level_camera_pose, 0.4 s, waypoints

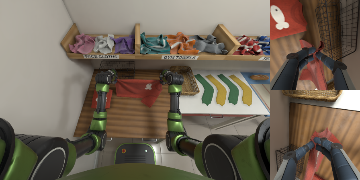R 223 675 527, 1 94 35, 28 33 -90, 0, tips 0 -10 145, 12 5 146, -12 6 146. L -166 675 532, 0 94 35, 33 -33 88, 0, tips 0 10 145, 12 -6 146, -12 -6 146. Base. Head 0 57. Camera 1679, 0 84 54, 100 0 0
R556669382501594535528533410000t500500500i500500500m500500500 L459669383500594535533467588000t500500500i500500500m500500500 B500500500 E500500

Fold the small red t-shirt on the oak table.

R556655381501589546528544415001t500530481i500477487m500476486 L458655383501589546533456584000t500470482i500523487m500524486
